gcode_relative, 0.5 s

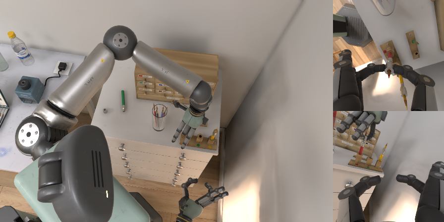R 399 -161 88, 95 30 8, 22 -84 50, 32, tips 0 -25 129, 23 99 132, 0 24 131, -23 101 131. L 520 15 124, -5 -1 -100, 99 13 -5, 12, tips 0 17 128, 23 -87 141, 0 -13 130, -23 -87 142. Base. Camera 86 -195 1125, 37 30 -88, 70 -71 5

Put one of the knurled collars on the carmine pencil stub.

T1 G91 G1 X0.0 Y0.0 Z0.0 A0.0 B0.0 C0.0 S31.9
T2 G91 G1 X-0.5 Y-0.1 Z-9.0 A0.0 B0.0 C0.0 S0.0
